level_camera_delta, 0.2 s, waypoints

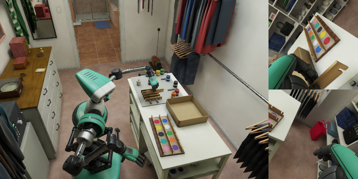R -10 1008 645, 0 100 0, 100 0 -2, 96, tips 15 -12 123, 21 106 124, 4 106 125, -13 107 122, -28 104 102. L 195 1119 1480, 24 97 1, -21 5 98, 0, tips 15 -39 124, 23 -54 125, 7 -54 125, -10 -40 59, -21 -39 54. Base. Camera 1293, 0 60 80, 100 0 0

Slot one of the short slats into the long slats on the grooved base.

R500500500 L500485500500500500499t501486495i498508497m499507497r500499498l500499499 B500500500
